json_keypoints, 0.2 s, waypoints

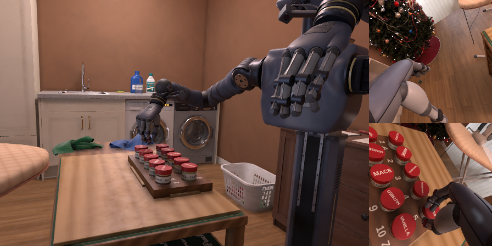R 396 -421 108, -1 0 -100, 95 33 -1, 18, tips 15 29 125, 24 63 126, 6 62 126, -10 41 66, -21 39 60. L 545 225 302, 0 0 -100, -100 0 0, 96, tips 15 12 123, 21 -106 124, 4 -106 125, -13 -107 122, -28 -104 102. Base. Camera 956 428 334, -64 -75 -16, -76 65 4
{"right": {"points": [396.6, -421.7, 228.0, 377.5, -427.6, 108.1, 413.8, -415.1, 107.8], "thumb": [14.9, 29.3, 124.7], "index": [23.6, 62.8, 125.6], "middle": [6.1, 62.4, 125.7], "ring": [-9.7, 40.6, 66.4], "little": [-21.2, 38.6, 59.8]}, "left": {"points": [544.9, 225.1, 421.7, 486.9, 225.1, 301.7, 602.9, 225.2, 301.7], "thumb": [15.1, 12.0, 123.1], "index": [21.1, -105.7, 124.2], "middle": [4.0, -106.2, 125.3], "ring": [-12.5, -106.9, 121.6], "little": [-28.1, -104.4, 102.2]}, "base": [0.0, 0.0, 0.000]}

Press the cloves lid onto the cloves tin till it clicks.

{"right": {"points": [416.3, -427.3, 225.2, 407.0, -430.9, 105.2, 425.9, -423.3, 105.2], "thumb": [15.9, 38.5, 122.0], "index": [23.1, 58.5, 124.1], "middle": [6.1, 58.9, 124.0], "ring": [-9.7, 40.6, 64.4], "little": [-21.2, 39.1, 58.4]}, "left": {"points": [545.0, 225.2, 421.6, 486.9, 225.2, 301.6, 602.9, 225.3, 301.6]}, "base": [-0.1, 0.0, 0.000]}
